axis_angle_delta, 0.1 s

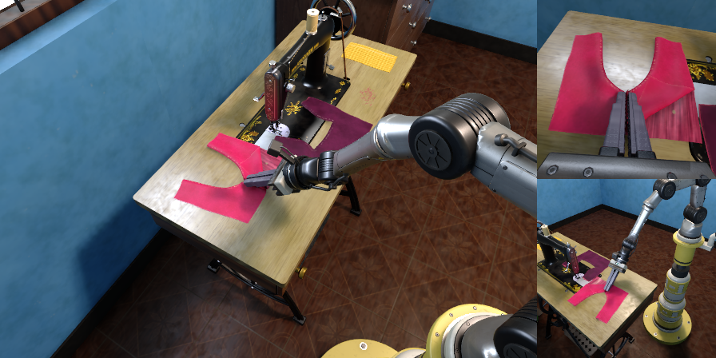R 523 -159 776, 77 6 -64, 8 -100 0, 3. Camera 227 237 1464, 31 -50 -81, -86 -51 -1

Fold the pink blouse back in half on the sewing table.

position: -0.1 0.1 -0.2; rotation: 0.14 0.99 0.05 0.5; gripper: 0.5
